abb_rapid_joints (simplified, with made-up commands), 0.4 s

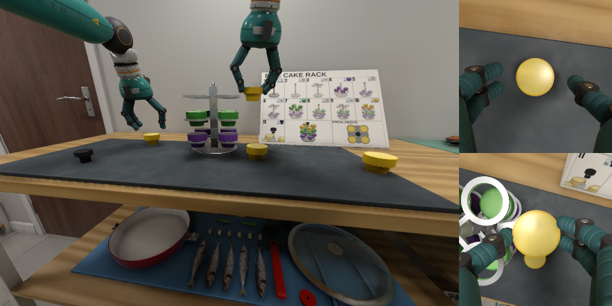R joints 142 54 -110 86 -73 65 -37, 624 -120 186, 36 1 -93, 5 -100 0, 44, tips 0 -31 145, 12 30 147, -12 30 147. L joints 115 48 -91 54 -82 64 -69, 737 201 78, 36 -6 -93, -18 -98 -1, 69, tips 0 44 146, 12 -42 147, -12 -43 147. Torso joints 416. Camera 193 -10 141, 95 -10 -30, -11 -99 0
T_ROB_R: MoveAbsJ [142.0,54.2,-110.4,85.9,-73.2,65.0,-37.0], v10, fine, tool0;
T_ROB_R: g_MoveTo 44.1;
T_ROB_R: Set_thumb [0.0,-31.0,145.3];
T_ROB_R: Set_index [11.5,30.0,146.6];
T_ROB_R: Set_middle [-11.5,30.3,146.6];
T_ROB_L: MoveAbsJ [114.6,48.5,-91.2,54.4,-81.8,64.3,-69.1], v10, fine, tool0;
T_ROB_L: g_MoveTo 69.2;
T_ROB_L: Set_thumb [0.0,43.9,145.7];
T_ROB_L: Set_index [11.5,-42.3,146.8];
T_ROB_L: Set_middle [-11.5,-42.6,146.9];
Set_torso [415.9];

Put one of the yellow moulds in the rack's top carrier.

T_ROB_R: MoveAbsJ [142.8,40.7,-109.5,70.3,-69.4,71.3,-29.0], v200, fine, tool0;
T_ROB_R: g_MoveTo 29.1;
T_ROB_R: Set_thumb [0.0,-22.1,142.7];
T_ROB_R: Set_index [11.5,22.7,144.9];
T_ROB_R: Set_middle [-11.5,23.8,144.7];
T_ROB_L: MoveAbsJ [114.5,48.3,-91.3,54.3,-81.8,64.2,-69.1], v10, fine, tool0;
T_ROB_L: g_MoveTo 69.3;
T_ROB_L: Set_thumb [0.0,43.7,145.7];
T_ROB_L: Set_index [11.5,-42.6,146.8];
T_ROB_L: Set_middle [-11.5,-42.9,146.9];
